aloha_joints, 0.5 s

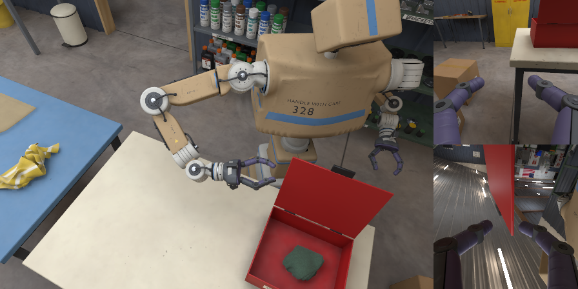R joints 49 81 -86 117 21 51 -26, 318 -206 283, 16 97 18, -98 18 -9, 35, tips 0 -26 146, 0 25 147. L joints -56 -4 41 122 -52 26 97, 199 309 74, 93 -33 -17, -33 -94 1, 58, tips 0 38 146, 0 -37 147. Torso joints 515. Base. Camera 754 -397 1025, -59 3 -80, 4 100 1
[-0.976, -0.072, 0.721, 2.124, -0.916, 0.454, 1.689, 0.46, 0.000, 0.038, 0.146, 0.000, -0.037, 0.147, 0.862, 1.413, -1.497, 2.034, 0.368, 0.897, -0.460, 0.27, 0.000, -0.026, 0.146, 0.000, 0.025, 0.147, 0.515, 0.000, 0.000, 0.000]

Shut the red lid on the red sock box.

[-0.976, -0.073, 0.721, 2.124, -0.915, 0.454, 1.689, 0.46, 0.000, 0.039, 0.146, 0.000, -0.037, 0.146, 0.635, 1.385, -1.591, 2.159, 0.744, 0.852, -0.714, 0.28, 0.000, -0.026, 0.146, 0.000, 0.025, 0.147, 0.515, 0.000, 0.000, 0.000]
